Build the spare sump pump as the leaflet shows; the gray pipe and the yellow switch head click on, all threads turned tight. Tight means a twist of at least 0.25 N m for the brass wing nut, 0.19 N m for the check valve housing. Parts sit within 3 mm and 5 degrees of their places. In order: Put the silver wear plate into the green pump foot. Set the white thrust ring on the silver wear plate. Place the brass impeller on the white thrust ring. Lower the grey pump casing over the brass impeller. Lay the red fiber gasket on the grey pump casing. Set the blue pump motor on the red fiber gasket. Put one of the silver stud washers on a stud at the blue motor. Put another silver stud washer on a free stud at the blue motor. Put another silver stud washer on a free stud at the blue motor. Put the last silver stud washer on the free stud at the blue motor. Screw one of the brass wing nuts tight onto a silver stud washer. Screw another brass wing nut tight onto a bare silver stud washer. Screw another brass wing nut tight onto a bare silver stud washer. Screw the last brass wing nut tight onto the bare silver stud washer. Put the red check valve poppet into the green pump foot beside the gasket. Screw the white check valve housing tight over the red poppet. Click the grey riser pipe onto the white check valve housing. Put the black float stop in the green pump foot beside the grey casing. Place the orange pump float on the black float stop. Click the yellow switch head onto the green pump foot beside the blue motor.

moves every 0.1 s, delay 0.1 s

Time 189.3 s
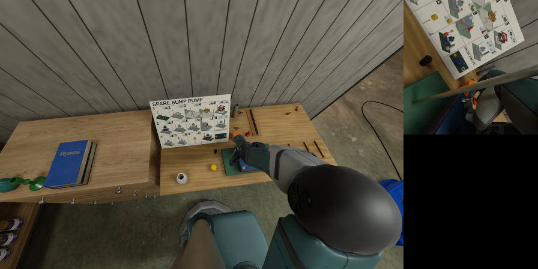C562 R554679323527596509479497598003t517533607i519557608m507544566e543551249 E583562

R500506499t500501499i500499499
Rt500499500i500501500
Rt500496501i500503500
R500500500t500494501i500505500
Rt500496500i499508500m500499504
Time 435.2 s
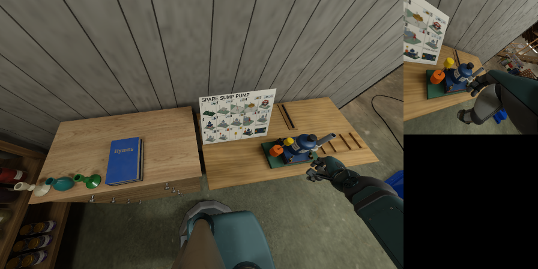C562 R608634277502600499566500575044t515517624i524577626m506576625e543530201 E583562

hold
hold
R501500500
hold
hold
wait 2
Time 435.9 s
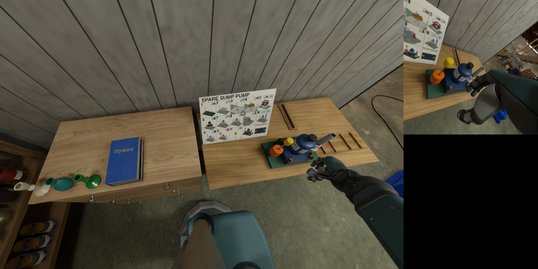C562 R608634277502600499566500575044t515517624i524577626m506576625e543530201 E583562

hold
hold
hold
hold
hold
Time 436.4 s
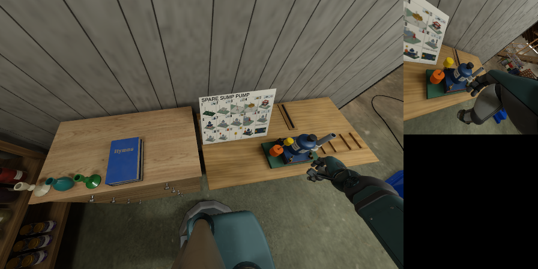C562 R608634277502600499566500575044t515517624i524577626m506576625e543530201 E583562

done
